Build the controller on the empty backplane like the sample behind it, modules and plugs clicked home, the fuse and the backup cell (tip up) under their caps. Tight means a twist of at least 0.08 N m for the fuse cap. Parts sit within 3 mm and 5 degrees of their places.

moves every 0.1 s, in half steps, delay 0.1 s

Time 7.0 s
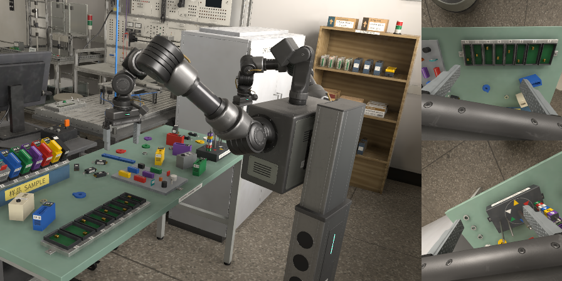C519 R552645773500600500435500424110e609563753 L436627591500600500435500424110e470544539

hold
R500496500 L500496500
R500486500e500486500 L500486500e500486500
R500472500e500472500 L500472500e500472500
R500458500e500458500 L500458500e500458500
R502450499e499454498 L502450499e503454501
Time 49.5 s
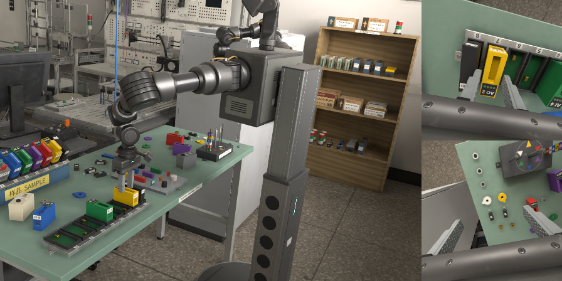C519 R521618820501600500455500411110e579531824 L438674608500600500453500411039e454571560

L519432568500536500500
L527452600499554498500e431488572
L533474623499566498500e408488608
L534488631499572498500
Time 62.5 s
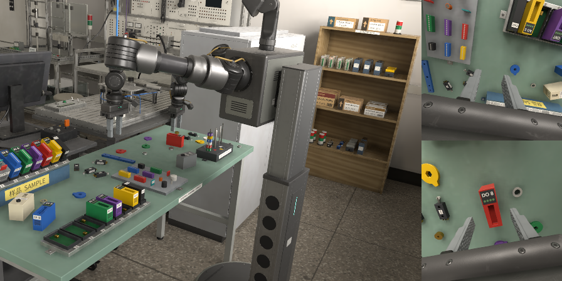C519 R469671795500600500466500406066e522569800 L419636643500600500454500411039e435549588

R503546497
R499542498
R500540500
R500534500
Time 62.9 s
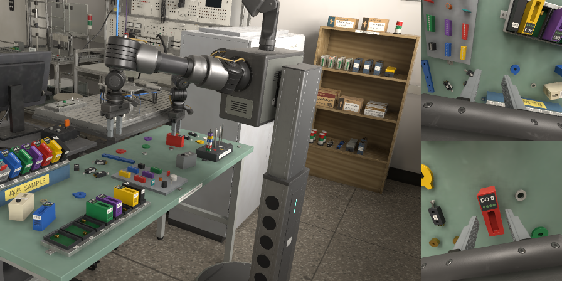C519 R470677795500600500466500406050e521575798 L419636643500600500453500411039e435549588

R502522499
hold
hold
R500500500500500500473
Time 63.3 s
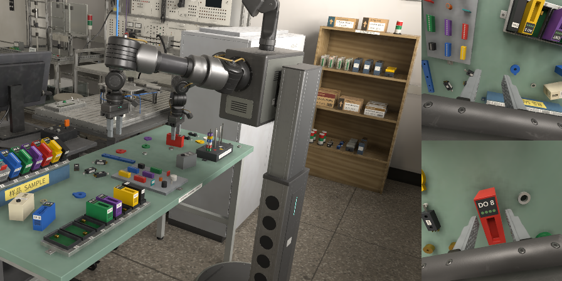C519 R470683795500600500466500406050e521579797 L419636643500600500453500411039e435549588

hold
hold
hold
hold
hold
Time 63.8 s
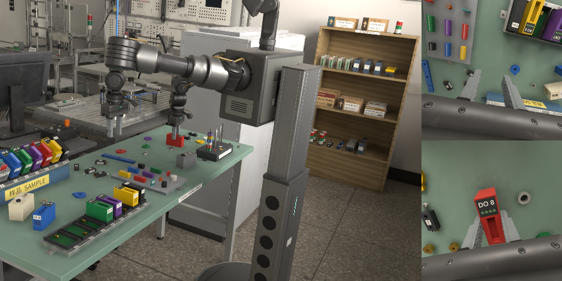C519 R469683795500600500466500406032e521579797 L419636643500600500453500411039e435549588

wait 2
R504474500500494500500
R509448500500486500500
R523428503500458500500e520428531
R539428500499430498500e526418534 Le500498500
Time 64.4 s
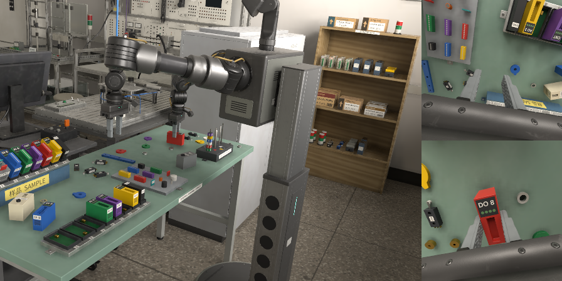C519 R470679795500600500470500405032e522575799 L419636644500600500453500411039e435549588

R552436503499412498500e537432540
R554450503499408498500e541450539
R552460503498406501500e541460534
R552464503500406500500e543464533
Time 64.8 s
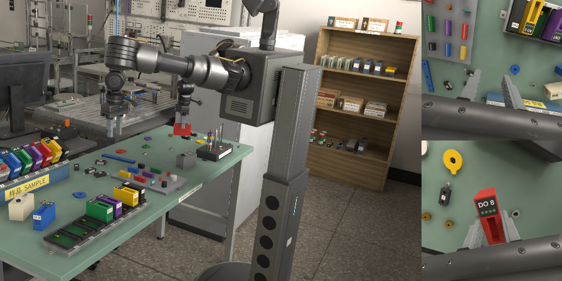C519 R479666795500600500524500403032e529562806 L419636643500600500453500411039e435549588

R552468503500406500500
R551470502500408500500e541478528
R546476501499418498500e537484525
R538482503499434498500e527486517
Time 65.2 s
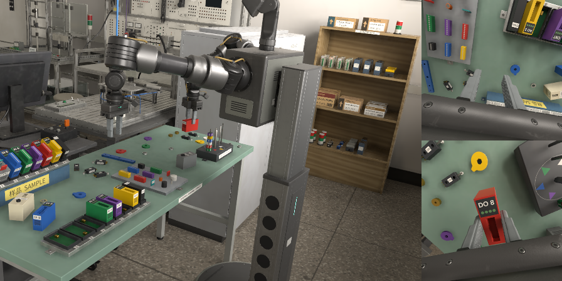C519 R489660796499600500579501438032e538555813 L419636643500600500453500411039e435549588

R521488502500460500500e514484507
hold
hold
hold
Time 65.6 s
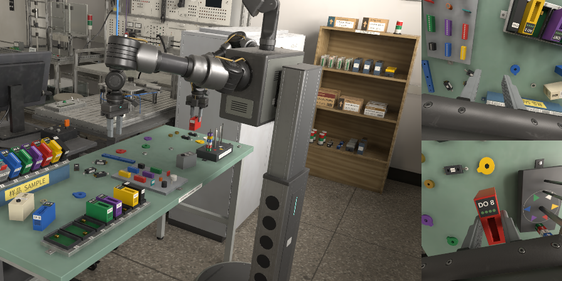C519 R495657796500600500594500466032e542553815 L419636644500600500453500411039e435549588

hold
B499500503
B494500511
B488500524
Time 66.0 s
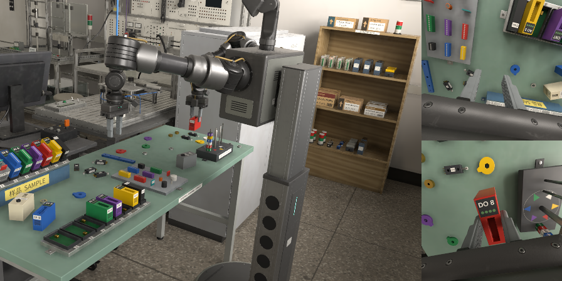C519 R494657796500600500594500466032e541553815 L419636643500600500454500411039e435549588

L504498494 B481499537
R501494493 L505498491 B475499549
B470498559
L505498496501498502500 B466498566
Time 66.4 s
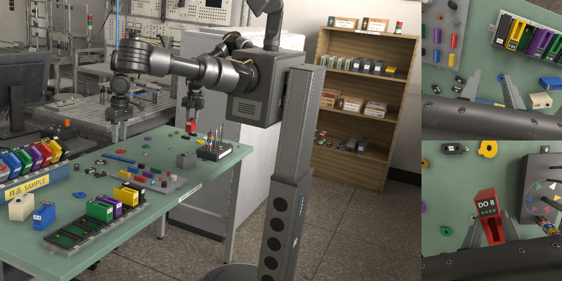C519 R488657785500600499597500475032e534553808 L429636625500600500462500407039e450549572

R500500500 L504498498 B462497573
L502498499 B459497577
B458497581
B458497580
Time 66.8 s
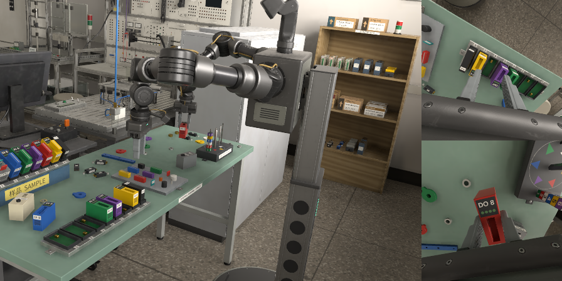C519 R481657762500600500600500492032e520553790 L451636594500600500480500402039e487549541

R502498499 B459497579
B461497576
B464497569
B468498561
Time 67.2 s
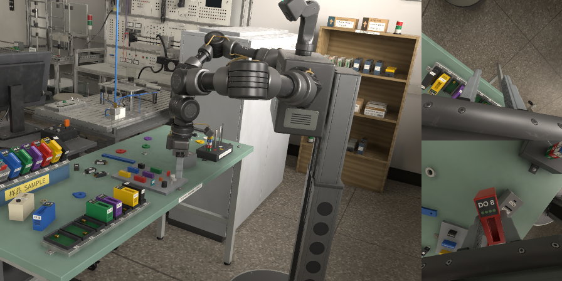C519 R479657730500600500599500515032e510553767 L488636560500600500503500400039e535549518

R499500503 L499500503 B473498551
R498500505 B478499542
L495500504 B484499531
B491499518
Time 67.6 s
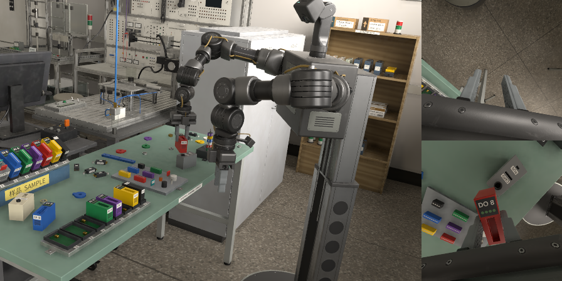C519 R481657707500600500595500532032e506553751 L519636541499600500520500402039e570549508

R497502503 B498499509
R497502503 L495500502 B507499510
B518500522
L497502499 B529500537
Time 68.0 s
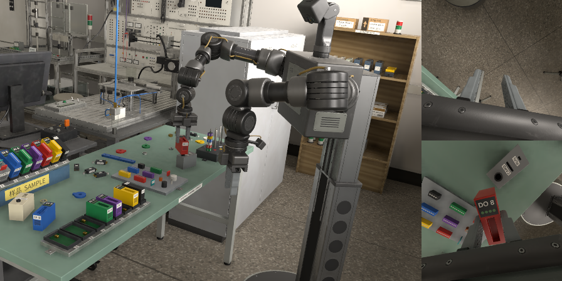C519 R483657702500600500593500536032e504553747 L528636538499600500525500403039e576549507

R495502493 B538501550
L499506492 B547502561
R498500495 B555503571
R498500496 L501502497 B561504576
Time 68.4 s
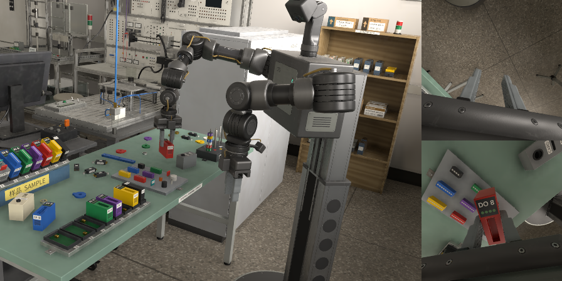C519 R463657682500600499588500547032e480553730 L528636525500600499536500407039e580549500

B566505581
B568506584
R501498497 B569506585
B567506582
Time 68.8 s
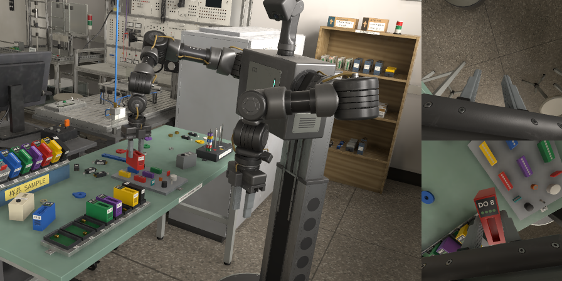C519 R440657647500600500577500563032e443553691 L533636505500600499553500415039e591549489

B565506577
B561505572
B555504564
L501498502 B547504554
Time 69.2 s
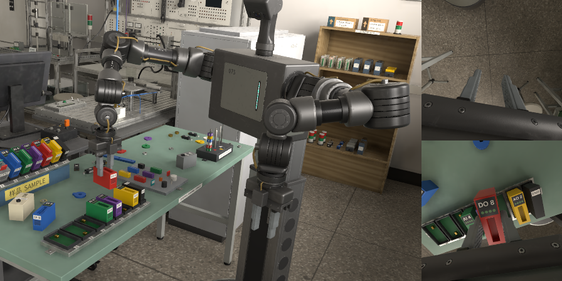C519 R420657593500600500558500581032e414553643 L547636480500600500573500432039e605549481

B538503544
B529502532
R503496507 L502496504 B518502518
L498496505 B508501508
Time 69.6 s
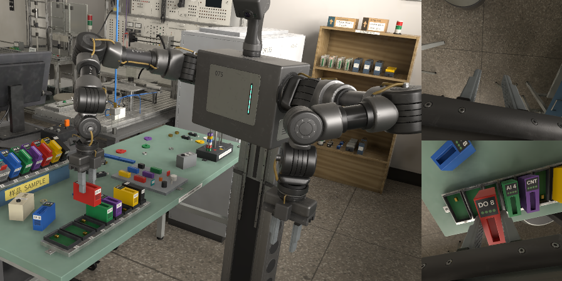C519 R414657562500600500547500588032e402553611 L556636467500600500582500443039e613549477

R500498509 L496496506500502500500
hold
L501498502500500500500
R501498497
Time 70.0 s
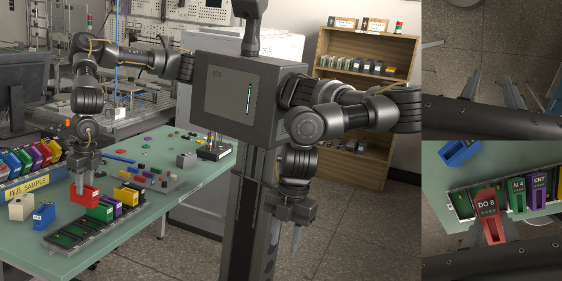C519 R414657560500600500546500589032e401553609 L556636467500600500582500443039e613549476

L501502497
hold
hold
hold
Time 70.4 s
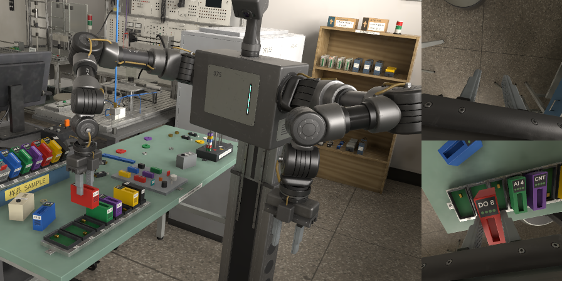C519 R414657559500600500545500589032e401553608 L556636466500600500583500444039e613549476

hold
hold
R514500527 B500500500
R529498557
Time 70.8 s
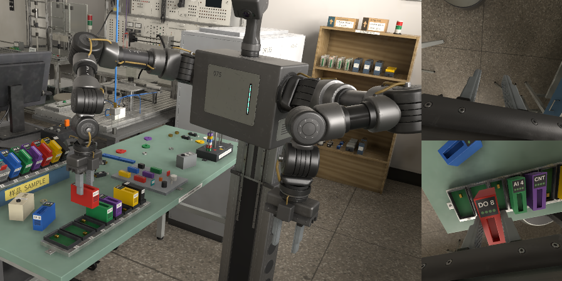C519 R414657559500600500545500589032e401553608 L557636466500600500583500444039e613549476

R547498591e474510560
R553498610e472516569
R558502617
R557504615502500499500
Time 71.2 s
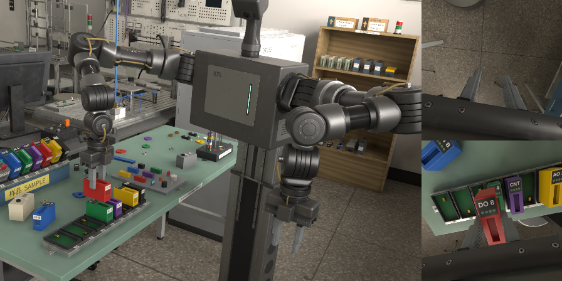C519 R421657572500600499545501589032e396554619 L557636466500600500583500444039e613549476

R552516597
R540528576
R521546543e493556514
R508560518e495568509 Le500500500
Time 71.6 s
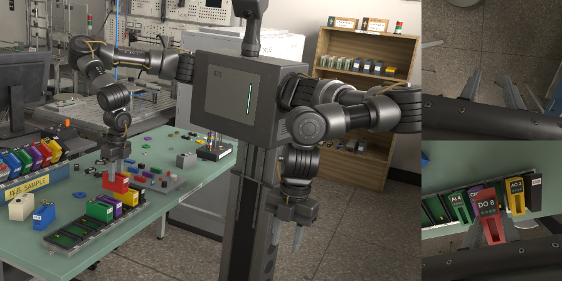C519 R432660594500600500546500589032e393559628 L557636467500600500583500444039e613549476

R499564503
R497556499
R500536500
hold
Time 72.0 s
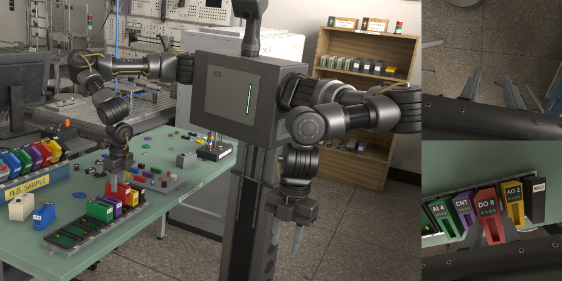C519 R433672597500600500546500589032e393571629 L556636466500600500583500444039e613549476

hold
hold
hold
R499510498
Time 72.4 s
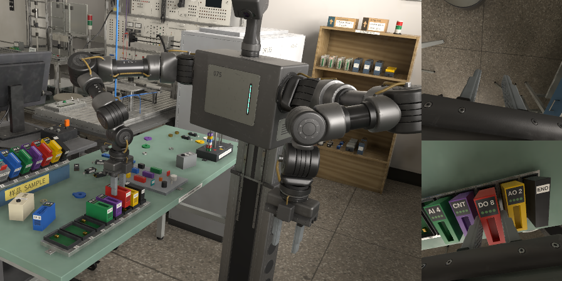C519 R433674597500600500546500589032e393572629 L557636466500600500583500444039e613549476

R499520498
R499524498499500498500
R499522498
R500520500
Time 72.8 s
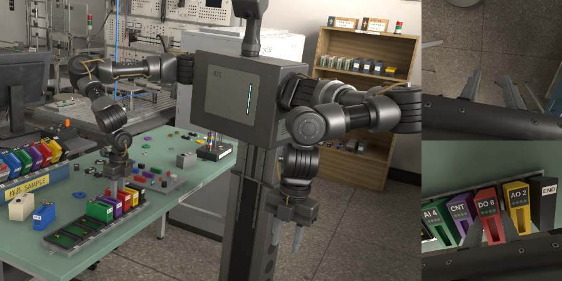C519 R433677596500600500546500589032e393575629 L557636466500600500583500444039e613549476

R500522500
R500526500
R500532500
R500530500
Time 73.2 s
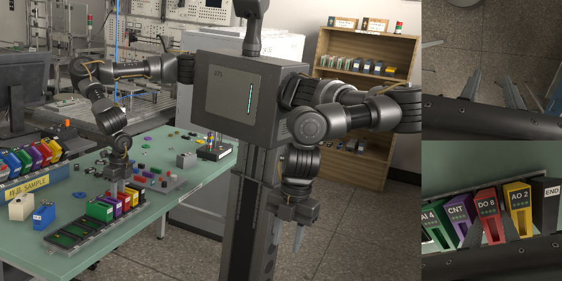C519 R433680597500600500546500589032e393576630 L557636467500600500583500444039e613549476

R500524500
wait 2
R500518500
R500510500
R500504500
R500498500
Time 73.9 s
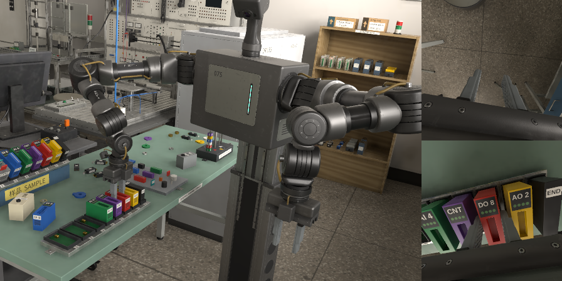C519 R433680597500600500545500589032e393577630 L557636467500600500583500444039e613549476

hold
R500496500
hold
hold
R500498500500500500510
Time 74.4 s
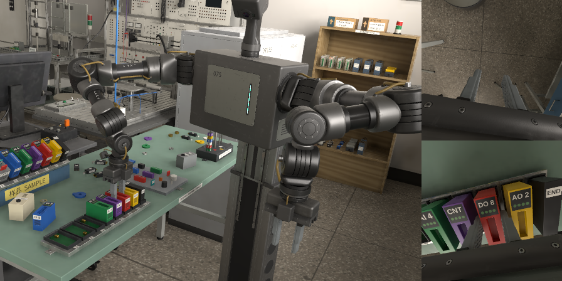C519 R433680597500600500545500589032e393577629 L557636466500600500583500444039e613549476

R501500497500500500507
hold
R500496500
R501476502
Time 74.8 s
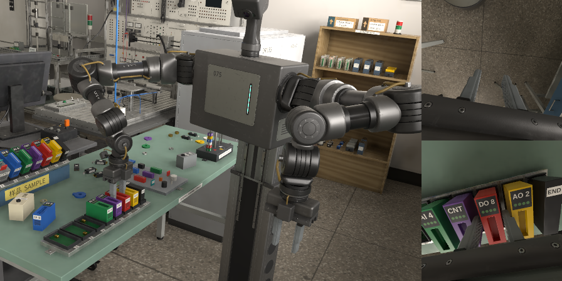C519 R433680596500600500546500589039e393577629 L557636466500600500583500444039e613549476

R501450502e495458502
R500418500e493432503
R500398500e495416509 Le500502500
R500384500e498408514
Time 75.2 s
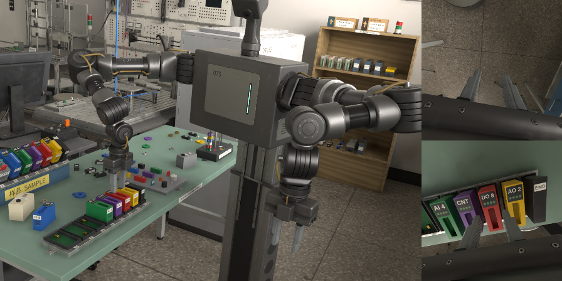C519 R433668596500600500545500589039e392570630 L556636466500600500583500444039e613549476

R498380501500498500500e503404521
R478386494500484500500e505408535
R452402491502464499540
R416430483502438499540
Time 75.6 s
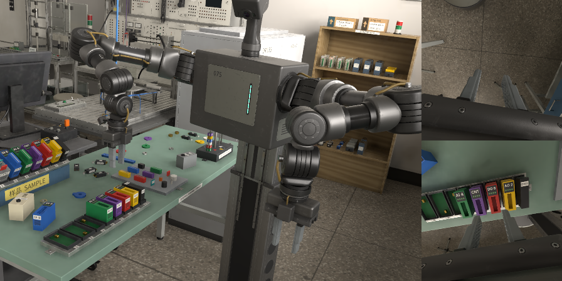C519 R430644596500600499539501592039e393551634 L557636466500600500583500444039e613549476

R389458477500420500540
R374482472500408500540e499490538
R370494472501404502529
R369498470501402502500
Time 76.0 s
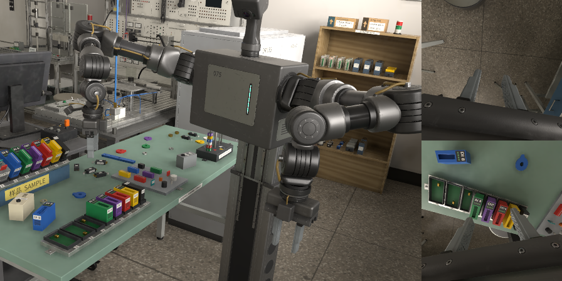C519 R408637591501600500485500599074e393545645 L556636467500600500583500444039e613549476

R366500469499400503500
R366502469499398503500
R363504471499398503500e507492447
R364506470501400502500e508506433
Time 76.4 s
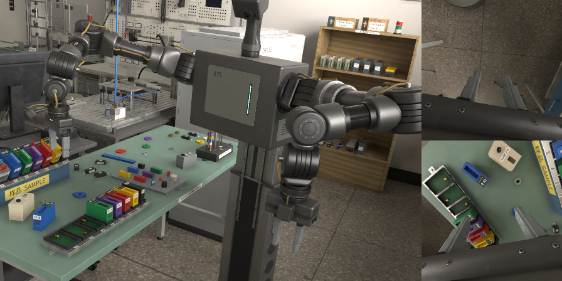C519 R385636586501600500431501572082e393545642 L557636466500600500583500444039e613549476

R369510470499404503500
R395522476499422503500e508534424
R422528482499442503500e507540438
R458526490501466502500e504538463
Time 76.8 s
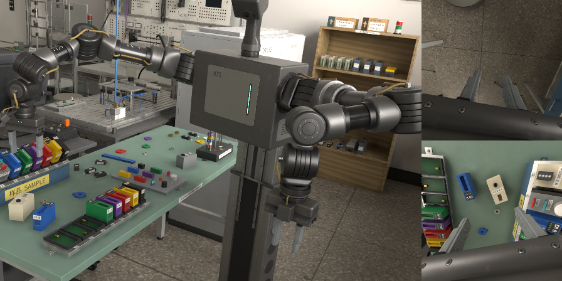C519 R358639580501600500401501513082e395547628 L556636466500600500583500444039e613549476

R483514497
hold
hold
hold
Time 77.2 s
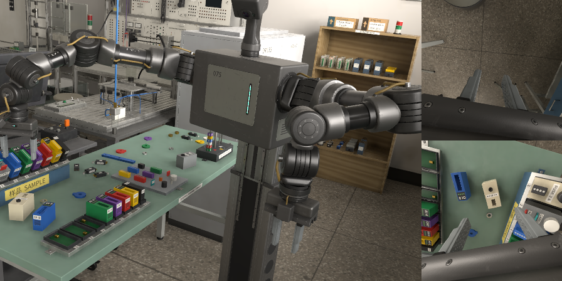C519 R355641579501600500400501502082e395552622 L556636466500600500583500444039e613549476

hold
R497524499
R497546499500500500484e495538498
R498562501e494550496
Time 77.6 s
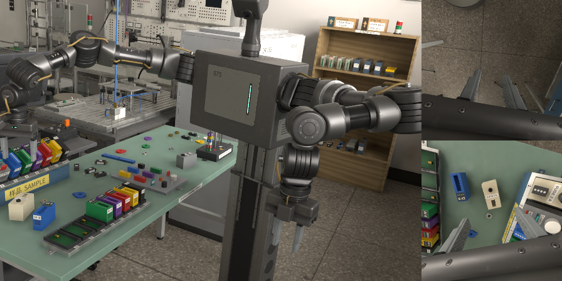C519 R355644579500600500400500502082e395553622 L557636466500600500583500444039e613549476

R498562501
R500564500
R501564497
R502564499
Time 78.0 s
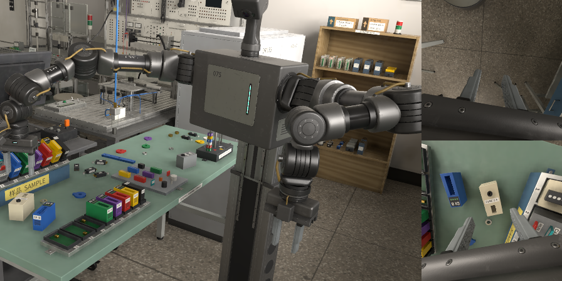C519 R354657579500600500400500502066e395563620 L556636466500600500583500444039e613549476

R500564500
R498566501
R498564501
R500560500
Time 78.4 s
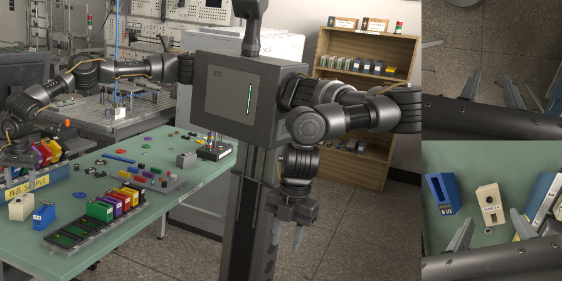C519 R354670579500600500400500502066e396572617 L557636466500600500583500444039e613549476

R502556499
R500550500
R500544500
R498526501
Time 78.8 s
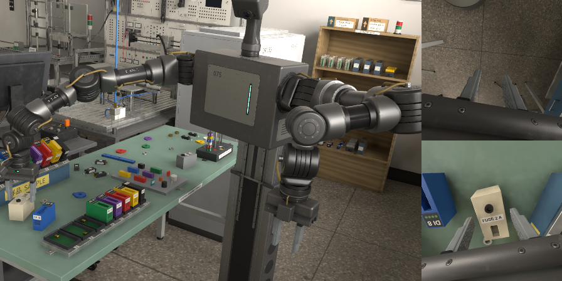C519 R354681579500600500400500502066e399581613 L557636466500600500583500444039e613549476

hold
hold
R500498500498500501473
hold
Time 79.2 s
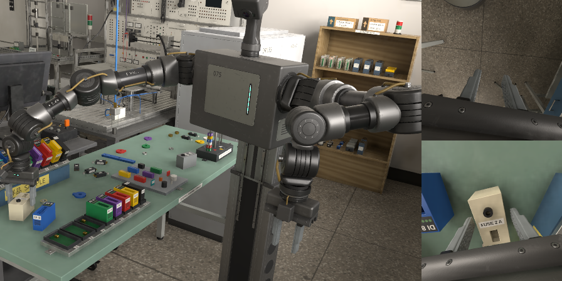C519 R354683579500600500400500502066e400584612 L557636466500600500583500444039e613549476

R500500500500500500500
hold
hold
hold
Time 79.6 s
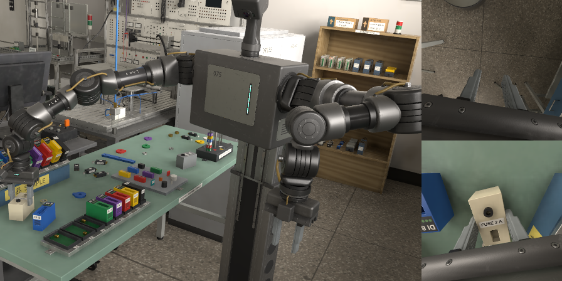C519 R354683579500600500400500502048e400584613 L557636466500600500583500444039e613549476

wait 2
R502470499
R502438499e484456524
R503402497500506500500
R514388492500516500500
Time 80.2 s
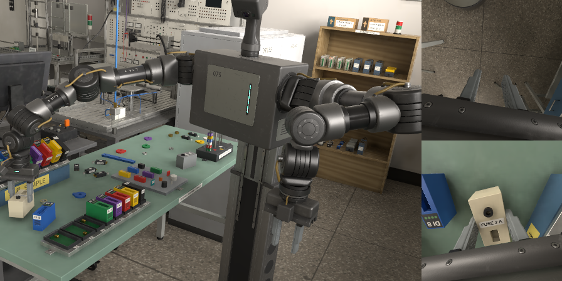C519 R354678579500600500400500502048e398580615 L556636466500600500583500444039e613549476

R538398468500546500500
R565428445500576500500
R582460429500596500500e503482483
R584480428500600500500e510486469 Le498500501
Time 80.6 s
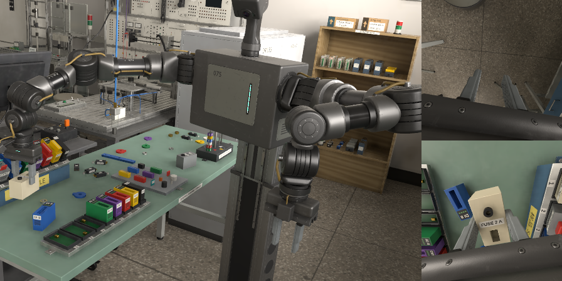C519 R361659573500600500405500531048e395568619 L557636467500600500583500444039e613549476

R586492427499602498500e515490460
R587496429499602498500e518492453
R587498429499602498500e524494446 Le498498501
R587502429500602500500e529494441
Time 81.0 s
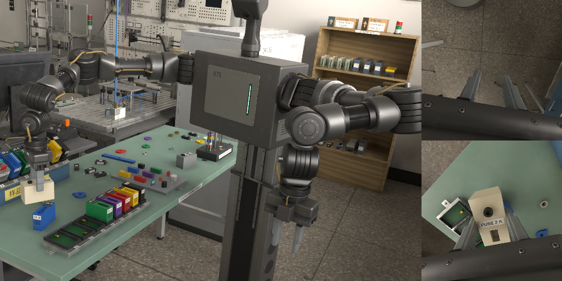C519 R378657559500600500447500585048e398566612 L556636466500600500583500444039e613549476

R585510430500602500500e532506438
R580518430500598500500e538516437 Le500502500
R572538440500586500500e539528439
R557560455500568500500
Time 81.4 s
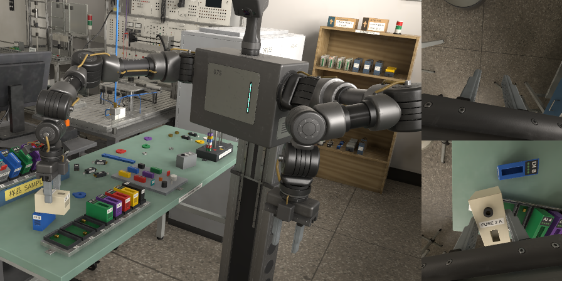C519 R393658546500600500506500600048e404567600 L557636466500600500583500444039e613548476

R532566473500540500500
R511568491499516498500
R500544500
R499516503498500501500
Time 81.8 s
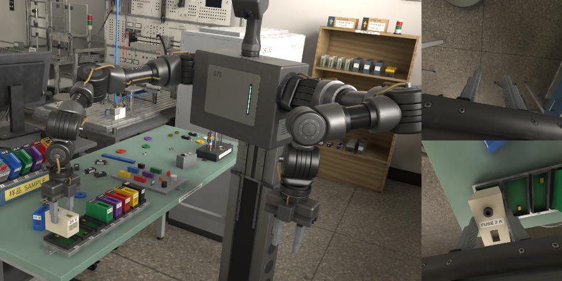C519 R403672537500600500545499589048e411577592 L557636466500600500583500444039e613549476

hold
hold
hold
hold
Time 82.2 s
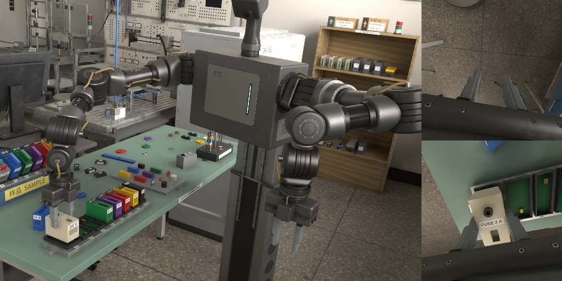C519 R403674538500600500545500589048e411578592 L557636466500600500583500444039e613549476

R498506501
R498516501499502498500
R500522500
R500522500
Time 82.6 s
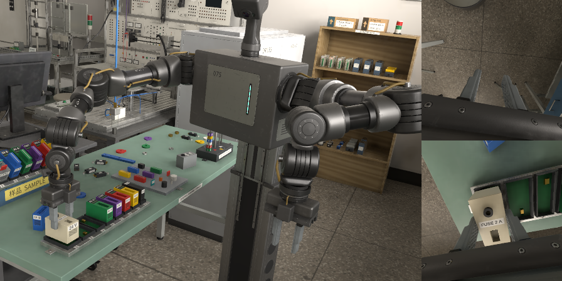C519 R403676538500600500546500589048e411579592 L556636466500600500583500444039e613549476

R501520502
R500524500
R500530500
R500534500
